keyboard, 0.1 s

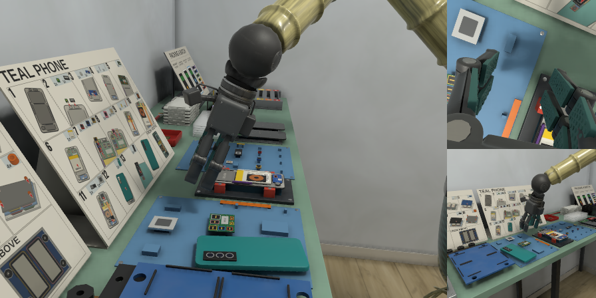R -27 264 625, -35 94 2, 5 -1 100, 64. Camera 338, 1 34 94, 100 -4 0

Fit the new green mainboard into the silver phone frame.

> f6 s20 l1
